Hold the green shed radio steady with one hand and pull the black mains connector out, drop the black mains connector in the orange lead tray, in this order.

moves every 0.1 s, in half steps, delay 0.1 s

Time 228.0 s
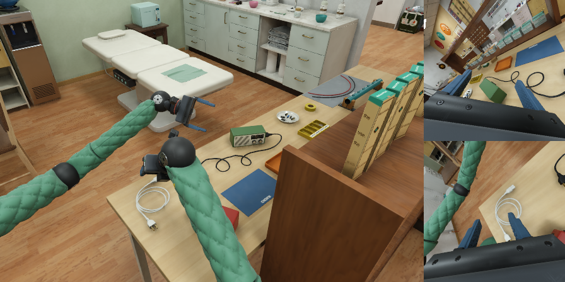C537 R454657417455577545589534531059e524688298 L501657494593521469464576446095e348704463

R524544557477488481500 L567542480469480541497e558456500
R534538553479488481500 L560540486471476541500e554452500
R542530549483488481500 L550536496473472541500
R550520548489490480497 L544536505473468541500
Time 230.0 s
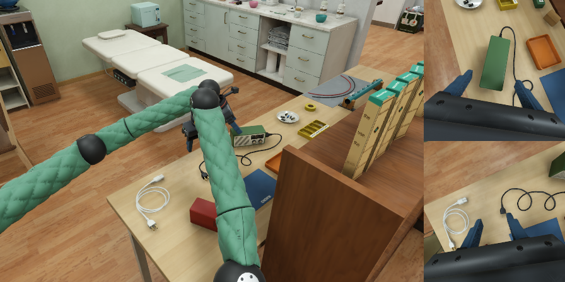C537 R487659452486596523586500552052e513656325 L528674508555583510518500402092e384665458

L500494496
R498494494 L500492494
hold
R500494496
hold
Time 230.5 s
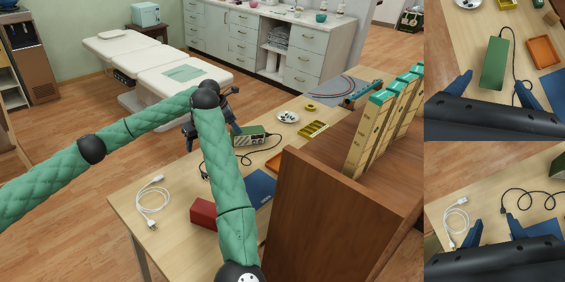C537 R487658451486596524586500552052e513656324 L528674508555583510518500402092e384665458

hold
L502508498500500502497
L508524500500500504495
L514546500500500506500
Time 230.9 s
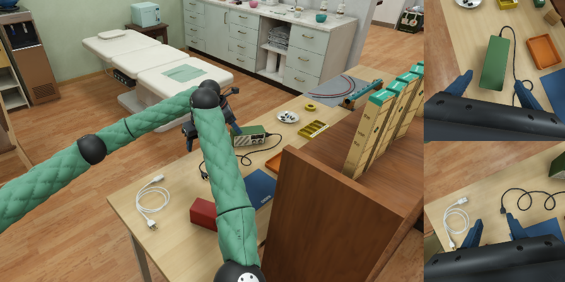C537 R487658452486596524586500552052e513656325 L528675508554583510518500402087e385665458

L520560501498502506500
L520562501498502506500
L516554502500500506500
L510534500
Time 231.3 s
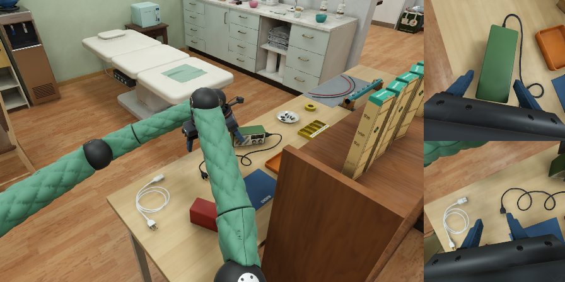C537 R487658452486596523586500552052e513656325 L532688509550586508517500401087e390669455

L504518500
L500504498500500500500
hold
hold
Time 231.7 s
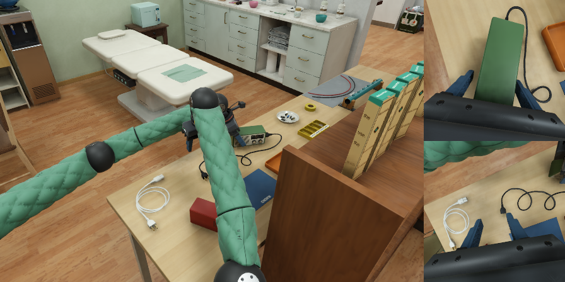C537 R487658452486596524586500552052e513656325 L533692510549587509517500401087e392670454

hold
L500496496500500500460
L500496496500500500460
L500496496500500500460
L498496498500500500460
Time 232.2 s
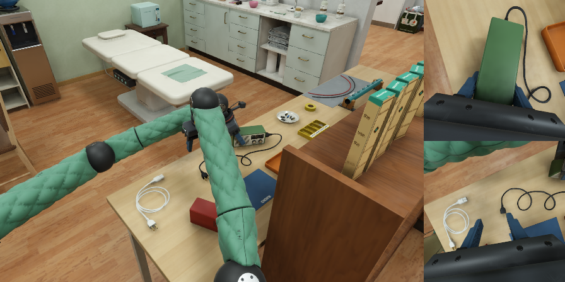C537 R487658452486596524586500552052e513656325 L533692509549587508517500401060e392670454

L498496498500500500490
L498496498500500500490
L498492498500500500490
L498484498
L496472494500502500500
L492456490502504500500
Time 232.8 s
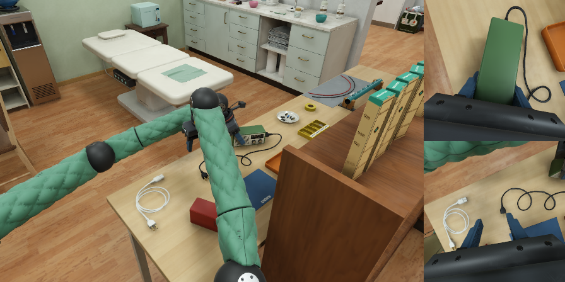C537 R487658452486596523586500552052e513656325 L533692510549587508517500401060e393670453

L475450483502514498500e494484504
L453450475500524498500
L427460468500536498500
L413472457500548498500
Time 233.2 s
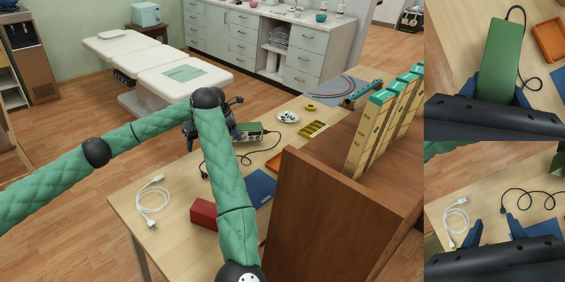C537 R487658452486596524586500552052e513656325 L528684507549587504508500400060e387667457

L402482453498554498500
L398482451498556500500
L396482449498556500500e435524520
L394482447500558500500e439520518
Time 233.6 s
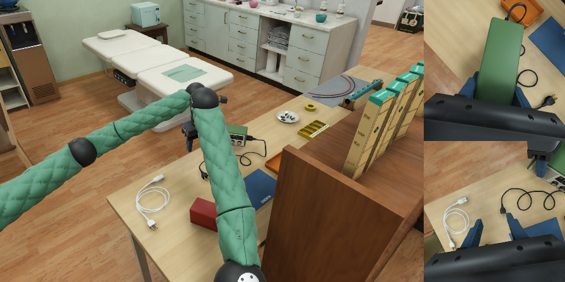C537 R487658452486596523586500552052e513656324 L509680498548587486471500404060e370673464

L394482451498558498500e444516516
R500496496 L394482451498556500500
L397484453498554500500
L409484457498548500500
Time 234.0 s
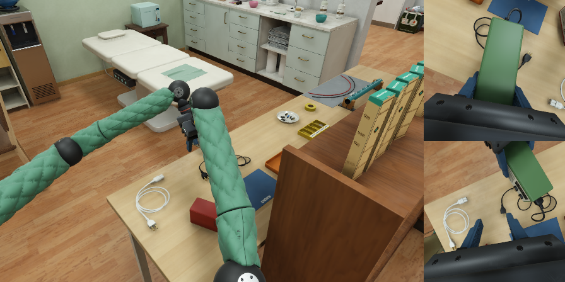C537 R487658452486596524586500552052e513656324 L487678488538587468435500424060e354676468

L427486466498538500500
L447488476498528500500
L472490485498516500500
L486492492
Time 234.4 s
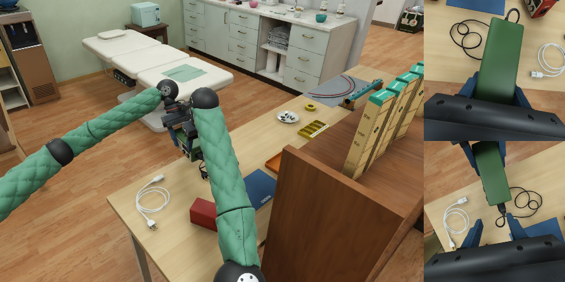C537 R487658452486596524586500552052e513656324 L472676481528587459417500445060e346678470

hold
hold
hold
R498508500
R496524504502500502496
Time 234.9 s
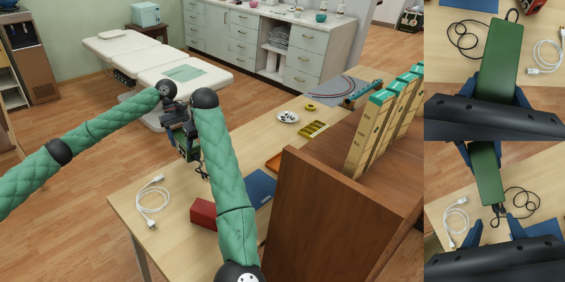C537 R487658452486596523586500552052e513656324 L470676481526587457415499447060e345678470

R494548508 L500494498
R494564512502498502494
R494570514502498502500
R494558512
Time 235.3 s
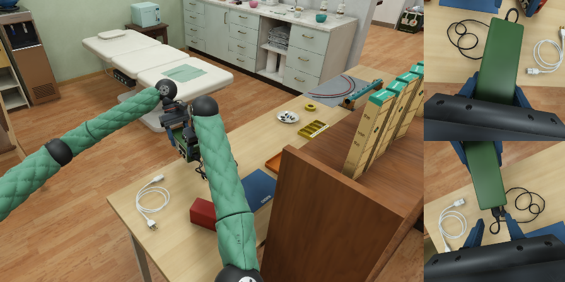C537 R486667454485596524585501552046e513662324 L470676481526587457415499447060e345678470

R496538506502500502500
R498518502
R500504498
hold
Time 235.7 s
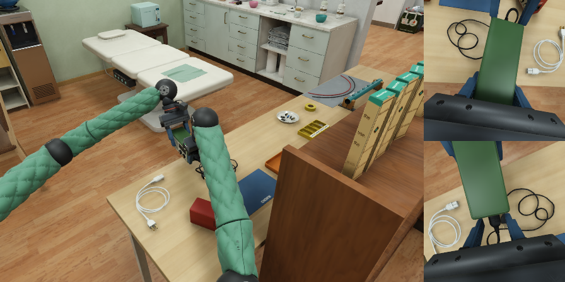C537 R485677456483595525585501552046e513667324 L470676481526587457415499447060e345678470

hold
R500498498500500500460
R498498498500500500460
R498496496500500500460
R500496496500500500469
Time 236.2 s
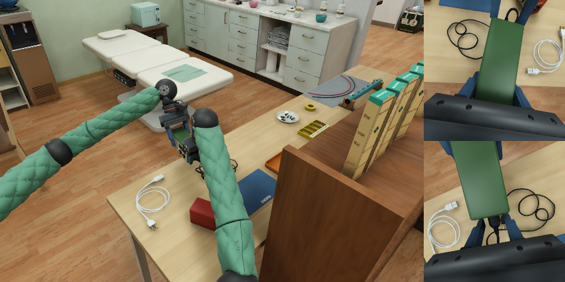C537 R485677456483595525585501552031e512668325 L470676481526587457415499447060e345678470

hold
L500494498500500498500
hold
R502496492
R508496484
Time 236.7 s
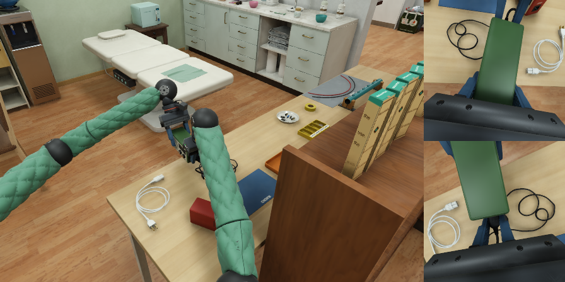C537 R485677456483595525585501552022e513668324 L470676481526587457415500448060e345678470

R513496476
R519498467e508518486
R519498467
R515496474
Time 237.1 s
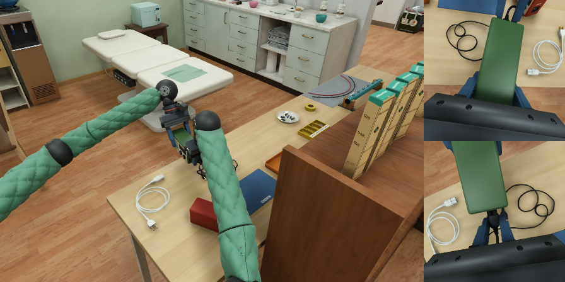C537 R488678452483595526585501552022e514669322 L470676480526587457415500448060e345679470

R504494488
hold
hold
R508496502500506498500 L504496498498496500500
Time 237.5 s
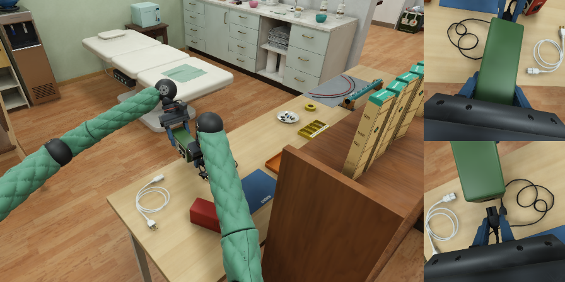C537 R489678450483595525585501552022e516670319 L470676481526587457415500447060e345678470

R518494505500514494500 L512496502500494500500
R530492511498528490500 L522496505500488500500
R543490517496540486500 L530496509500484498500
R557490522493548482500 L536496513500480498500
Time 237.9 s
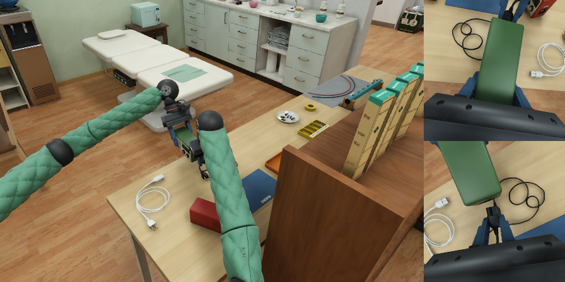C537 R494677452491596525592498540022e516667320 L473677482529587459418500442060e346678470

R565488524493552478500 L543498517500478498500
R569488524495554476500 L547498517498476500500e542492493
R573488524495556476500 L551498518500474500500
R577490524497556474500 L553496518500470500500
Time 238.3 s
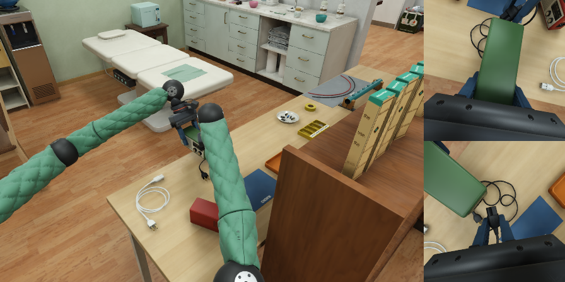C537 R507676458514597520599485504022e513658325 L482678486535586464429499430060e351677469

R579490520499554472500 L555500518500470498500
R585492519501554472500 L559500522500468498500
R591494521501552472500 L563500526500466498500
R599498521505550470500 L571500528500462498500
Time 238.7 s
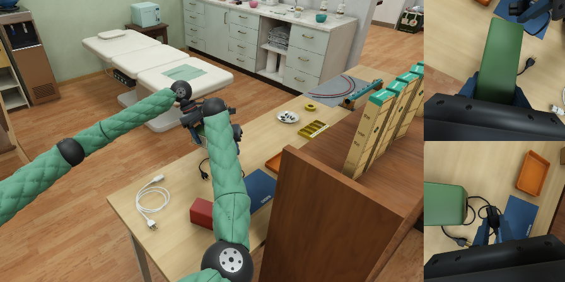C537 R524675463537593509589468467022e506650333 L494679491542587473446499416060e358676467

R605500521509548468500 L577502532500460498500
R611506517513544470500 L581504532502456500500e577482476
R613508515517540471500 L583502533502454500500
R614514508523532475500 L585500535502452498500
